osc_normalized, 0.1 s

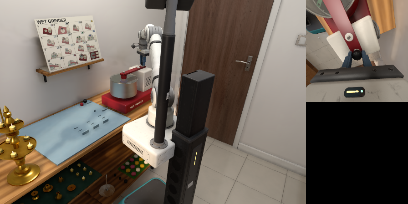R 621 -356 1066, -1 -1 -100, 99 -14 -1, 29. Base. Camera -656 809 1611, 62 -64 -46, -69 -72 6

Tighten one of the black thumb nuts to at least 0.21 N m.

[0.000, 0.000, 0.000, -0.003, -0.002, -0.330, 0.72, 0.000, 0.000, 0.000]
